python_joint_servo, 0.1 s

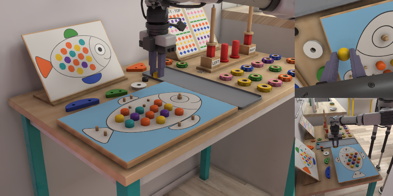R joints -44 102 100 113 83 76 43, 689 -90 847, 1 0 -100, -94 34 -1, 23. Torso joints 604. Base. Camera 254 837 1200, 41 -82 -40, -89 -45 -1
arm.servo_j([-0.766, 1.778, 1.748, 1.974, 1.454, 1.322, 0.744])
arm.gripper.move(0.023)
torso.move(0.604)
base.move(0.000, 0.000, 0.000)

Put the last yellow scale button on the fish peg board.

arm.servo_j([-0.917, 1.789, 1.748, 2.030, 1.455, 1.315, 0.839])
arm.gripper.move(0.000)
